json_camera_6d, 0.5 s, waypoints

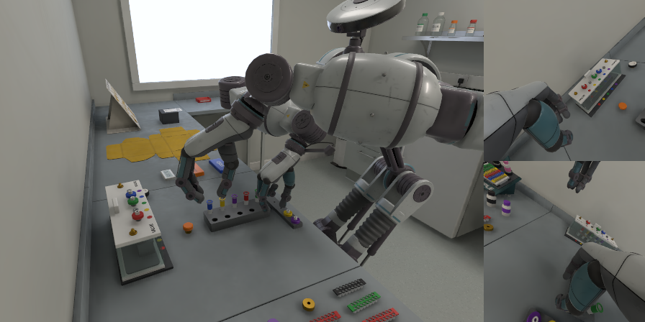R 97 130 867, -1 92 39, -92 15 -37, 21, tips 21 29 153, 22 87 155, 9 54 93. L -66 61 602, 0 92 40, 99 -6 14, 26, tips 22 -35 153, 34 -81 155, 9 -81 155. Base. Camera 544, 1 -92 -40
{"right": {"position": [0.097, 0.130, 0.867], "rotation": [0.400, 0.362, -0.842, -0.917, 0.148, -0.371], "gripper": 0.021, "thumb": [0.021, 0.029, 0.153], "index": [0.022, 0.087, 0.155], "middle": [0.009, 0.054, 0.093]}, "left": {"position": [-0.066, 0.061, 0.602], "rotation": [-0.155, -0.394, 0.906, 0.988, -0.059, 0.144], "gripper": 0.026, "thumb": [0.022, -0.035, 0.153], "index": [0.034, -0.081, 0.155], "middle": [0.009, -0.081, 0.155]}, "base": [0.000, 0.000, 0.000]}

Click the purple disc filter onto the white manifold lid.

{"right": {"position": [0.165, 0.145, 0.880], "rotation": [0.410, 0.367, -0.835, -0.912, 0.155, -0.380], "gripper": 0.021, "thumb": [0.021, 0.029, 0.153], "index": [0.022, 0.088, 0.155], "middle": [0.009, 0.054, 0.093]}, "left": {"position": [-0.066, 0.061, 0.603], "rotation": [-0.155, -0.394, 0.906, 0.988, -0.059, 0.144], "gripper": 0.026, "thumb": [0.022, -0.035, 0.153], "index": [0.034, -0.081, 0.155], "middle": [0.009, -0.081, 0.155]}, "base": [0.000, 0.000, 0.000]}
